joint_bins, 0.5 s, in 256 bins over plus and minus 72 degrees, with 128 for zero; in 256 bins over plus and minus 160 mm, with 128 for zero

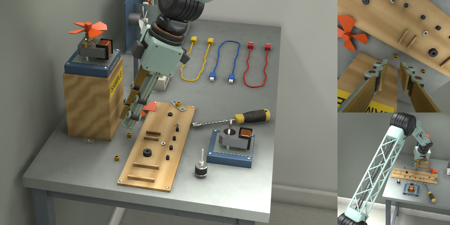R joints 22 46 90 32 31 109, 946 -277 66, 36 15 -92, -38 93 0, 32. Torso joints 145. Camera 623 938 841, 15 -84 -52, -98 -19 2

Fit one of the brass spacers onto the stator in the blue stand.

129 132 125 131 132 112 29 128
